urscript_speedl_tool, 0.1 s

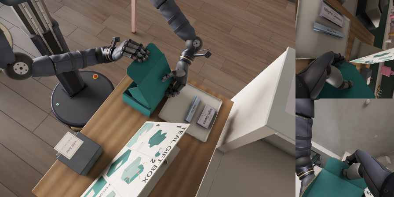R 36 554 468, 93 9 -36, 8 -100 -4, 0, tips 17 41 124, 23 54 125, 4 53 125, -12 53 121, -26 55 110. L 136 657 385, -81 6 -58, -39 -79 47, 69, tips 15 -5 125, 21 -89 126, 4 -89 125, -13 -90 121, -27 -92 108. Base. Camera 1632, 7 89 45, 100 -8 0

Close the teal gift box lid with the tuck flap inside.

speedl(in_tool([-0.001, -0.075, 0.015, -0.30, 0.04, -0.05]), a=5) # right
rq_move(255) # right
set_thumb([0.000, 0.000, 0.000]) # right
set_index([0.000, 0.000, 0.000]) # right
set_middle([0.000, 0.000, 0.000]) # right
set_ring([0.000, 0.000, 0.000]) # right
set_little([0.000, 0.000, 0.000]) # right
speedl(in_tool([0.000, 0.000, 0.000, 0.00, 0.00, 0.00]), a=5) # left
rq_move(71) # left
set_thumb([0.000, 0.000, 0.000]) # left
set_index([0.000, 0.000, 0.000]) # left
set_middle([0.000, 0.000, 0.000]) # left
set_ring([0.000, 0.000, 0.000]) # left
set_little([0.000, 0.000, 0.000]) # left
set_base([0.000, 0.000, 0.00])
